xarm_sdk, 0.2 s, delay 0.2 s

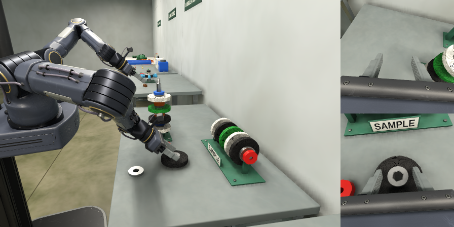R 523 -234 43, 75 -15 -65, -19 -98 0, 62. L 506 199 266, 76 0 -64, -1 -100 0, 59. Base. Camera 247 -937 467, 33 89 -32, 94 -35 0
right.set_servo_cartesian([523.2, -233.6, 42.7, -179.9, -49.5, -11.2])
right.set_gripper_position(482)
left.set_servo_cartesian([506.1, 198.6, 266.3, -180.0, -49.8, -0.4])
left.set_gripper_position(455)
base.move(0.0, 0.0, 0.0)

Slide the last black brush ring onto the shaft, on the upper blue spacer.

right.set_servo_cartesian([523.8, -233.8, 43.1, -180.0, -49.9, -11.0])
right.set_gripper_position(17)
left.set_servo_cartesian([506.2, 198.4, 266.3, -180.0, -49.8, -0.4])
left.set_gripper_position(451)
